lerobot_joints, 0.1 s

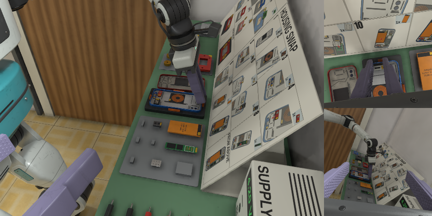R joints 16 49 19 115 -52 76 -58, 402 -205 303, 24 97 -7, 93 -21 29, 128. L joints 97 51 -103 101 -104 70 54, 553 256 38, 34 1 -94, 0 -100 -1, 21. Torso joints 279. Camera 564 -354 533, -15 73 -67, 98 20 0
{"right_j1.pos": 15.5, "right_j2.pos": 48.6, "right_j3.pos": 18.7, "right_j4.pos": 115.2, "right_j5.pos": -52.4, "right_j6.pos": 76.0, "right_j7.pos": -58.4, "right_grip.pos": 100, "left_j1.pos": 96.6, "left_j2.pos": 50.8, "left_j3.pos": -102.8, "left_j4.pos": 101.3, "left_j5.pos": -103.5, "left_j6.pos": 69.9, "left_j7.pos": 54.0, "left_grip.pos": 17, "t1.pos": 279.5}

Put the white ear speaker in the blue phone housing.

{"right_j1.pos": 15.4, "right_j2.pos": 48.6, "right_j3.pos": 18.7, "right_j4.pos": 115.2, "right_j5.pos": -52.4, "right_j6.pos": 76.0, "right_j7.pos": -58.5, "right_grip.pos": 100, "left_j1.pos": 96.7, "left_j2.pos": 50.7, "left_j3.pos": -103.3, "left_j4.pos": 101.1, "left_j5.pos": -103.3, "left_j6.pos": 69.4, "left_j7.pos": 53.9, "left_grip.pos": 14, "t1.pos": 280.2}
